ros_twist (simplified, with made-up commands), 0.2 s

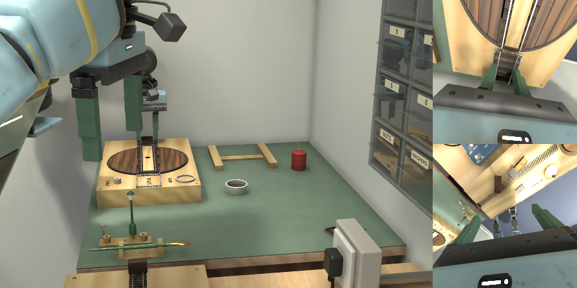R 422 -95 1119, 0 0 -100, 0 -100 0, 110. L 155 671 868, 0 0 -100, -93 -38 0, 35. Base. Camera 700 -684 1316, -24 92 -31, 97 25 0

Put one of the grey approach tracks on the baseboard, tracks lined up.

right_twist: {linear: {x: 0.000, y: 0.000, z: 0.000}, angular: {x: 0.00, y: 0.00, z: 0.00}}
right_gripper: {position: 0.110}
left_twist: {linear: {x: -0.001, y: -0.001, z: -0.018}, angular: {x: 0.00, y: 0.00, z: 0.00}}
left_gripper: {position: 0.029}
cmd_vel: {linear: {x: 0.000, y: 0.000}, angular: {z: 0.00}}
